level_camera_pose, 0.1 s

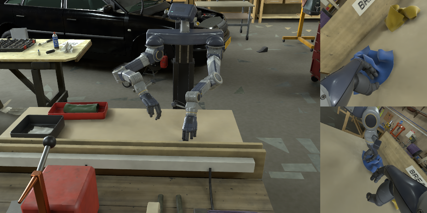R -41 811 1596, 8 99 -8, 67 -11 -74, 38, tips 15 20 125, 24 73 126, 6 73 125, -10 40 66, -22 39 59. L 137 902 1486, 2 100 7, 23 -7 97, 14, tips 15 -32 125, 23 -61 125, 6 -61 125, -10 -40 66, -22 -39 59. Base. Camera 1744, 0 43 90, 100 1 0
R490703649508599492567489426038t500500500i500500500m500500500r500500500l500500500 L534725621502600507523493597014t500500500i500500500m500500500r500500500l500500500 B500500500

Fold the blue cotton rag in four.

L534726621i500500501m500500501r500500501l500500501
